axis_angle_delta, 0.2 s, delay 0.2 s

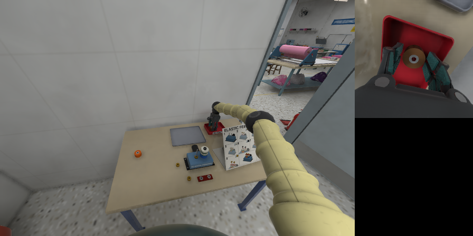R 1007 -378 37, 0 0 -100, 99 16 0, 60. Camera 138 -4 785, 81 -3 -59, -4 -100 0

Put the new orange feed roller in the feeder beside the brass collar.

position: -0.3 0.2 2.4; rotation: -0.04 -0.06 -1.00 0.2
